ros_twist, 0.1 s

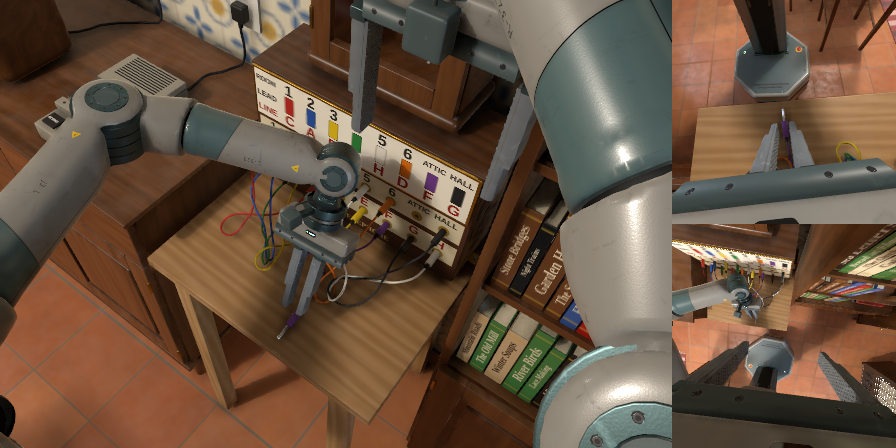R 529 -61 550, 0 0 -100, 6 -100 0, 128. L 534 122 54, -45 -6 -89, -13 99 0, 20. Base. Camera 183 -230 917, 48 37 -79, 64 -77 3

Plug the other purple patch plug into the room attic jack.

right_twist: {linear: {x: 0.000, y: 0.000, z: 0.000}, angular: {x: 0.00, y: 0.00, z: 0.00}}
right_gripper: {position: 0.128}
left_twist: {linear: {x: -0.013, y: 0.002, z: -0.099}, angular: {x: 0.00, y: 0.00, z: 0.00}}
left_gripper: {position: 0.020}
cmd_vel: {linear: {x: 0.000, y: 0.000}, angular: {z: 0.00}}
